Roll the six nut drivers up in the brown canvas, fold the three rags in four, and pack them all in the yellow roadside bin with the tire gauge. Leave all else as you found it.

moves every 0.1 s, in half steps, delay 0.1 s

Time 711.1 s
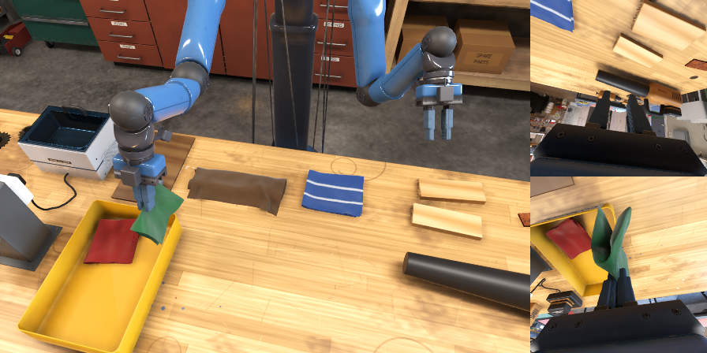C551 R426674368492595471597501475006e444653455 L602674414501571429600500502030e580699494

R460502498
R465518500
R471534504
R474542505502500499500
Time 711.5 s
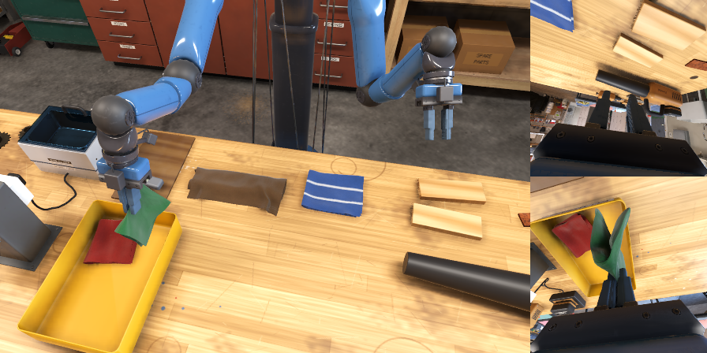C551 R418678368492596472597501475006e440653456 L602674414501571429600500502030e580699494

R473540503
R474540505503502501500
R476540504
R484534503500500500500
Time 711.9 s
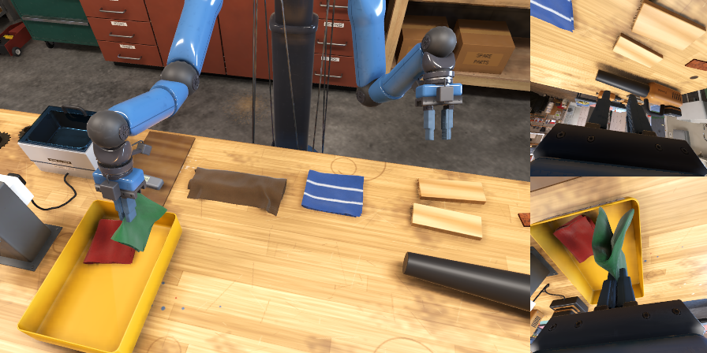C551 R413687369492596473597501474006e438655458 L602674414501571429600500502030e580699494

R492530501
R496528502
R497528503
R496528502
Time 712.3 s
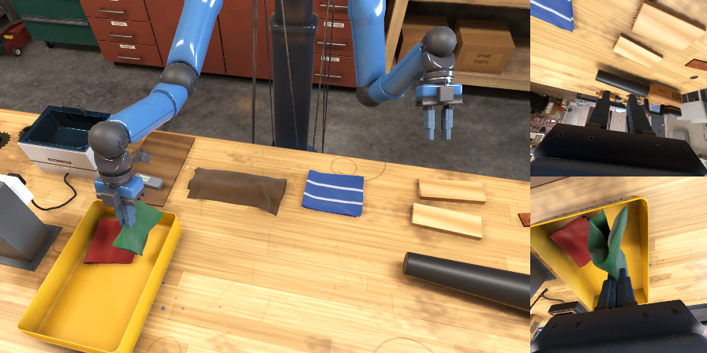C551 R411693369492596473597501475006e437657459 L602674414501571429600500502030e580699494

R494526501
R488520503501500502500
R481516506502500504500
R479514507502500504500
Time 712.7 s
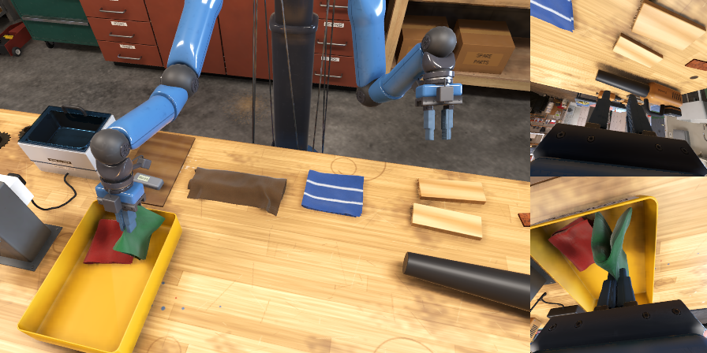C551 R409698370491596474597502475006e436658460 L602674414501571429600500502030e580699494

R479512507500500504500
R476512506500500504500
R478512505502500504500
R486506504
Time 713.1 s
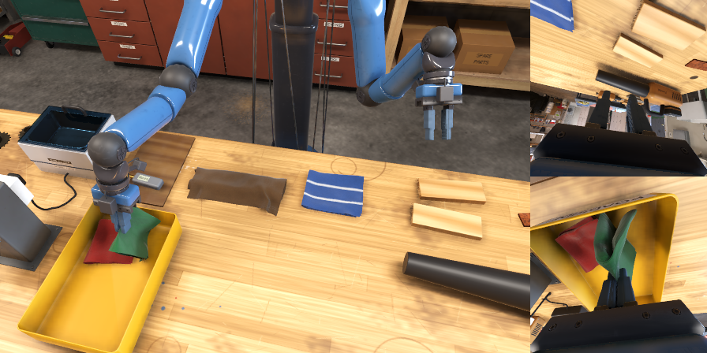C551 R404701371488596475597505475006e435659461 L602674414501571429600500502030e580699494

R496502502
hold
hold
hold
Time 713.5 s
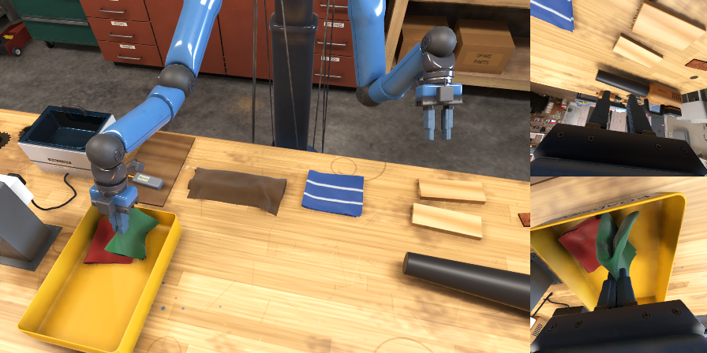C551 R403702371488596475597505475006e435659461 L602674414501571429600500502030e580699494

hold
R490506502501500502500
R482512504500500504500
R478514505500500504500
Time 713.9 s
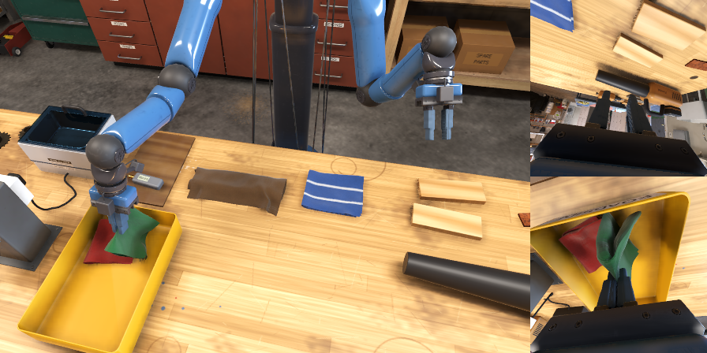C551 R401703371487596475597507475006e434659461 L602674414501571429600500502030e580699494

R479516507502500504500
R481516506502500504500
R481516506500500504500
R481516506500500504500
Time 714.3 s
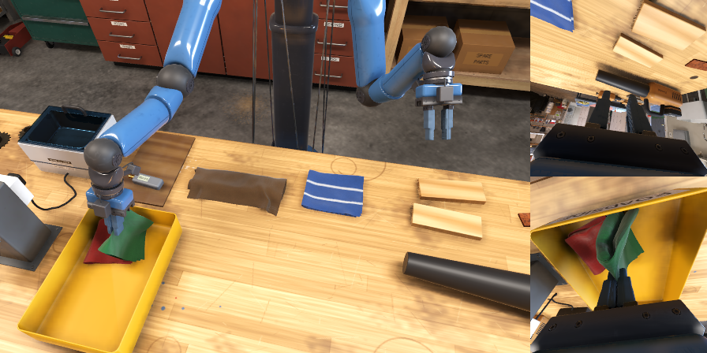C551 R397707373484596475596510475006e433660462 L602674414501571429600500502030e580699494

R480516504502500505500
R480516504502500505500
R480516504500500504500
R481516506500500504500
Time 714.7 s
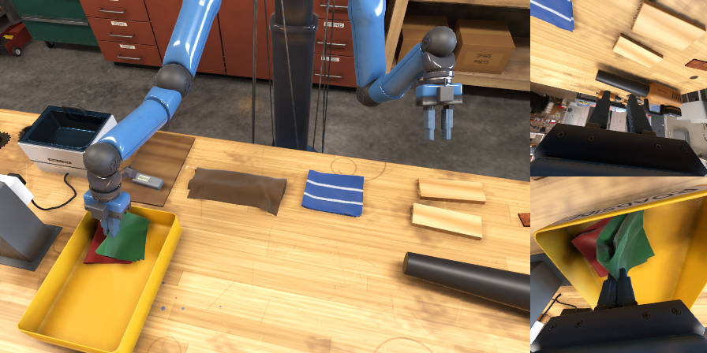C551 R393711374481595476596513475006e432660462 L602674414501571429600500502030e580699494

R481516506502500504500
R483516505502500504500
R483518505500500504500
R482520504500500504500
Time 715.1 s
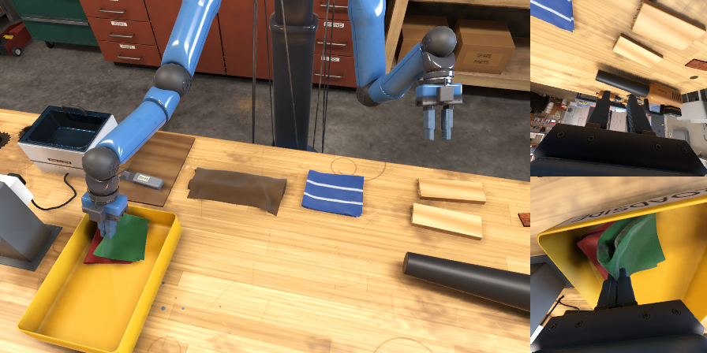C551 R389715375478595477595517475006e431660463 L602674414501571429600500502030e580699494

R483518505502500504500
R484516503502500504500
R485518505500500504500
R483518505500500504500
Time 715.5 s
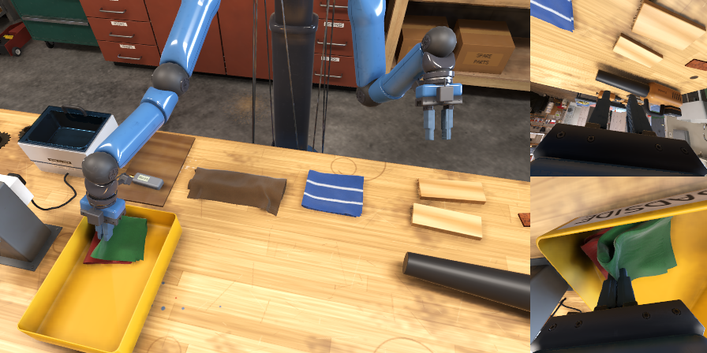C551 R385719376475594478595519475006e430659463 L602674414501571429600500502030e580699494

R483520505502500504500
R486512504
R492508501501500502500
R492506501
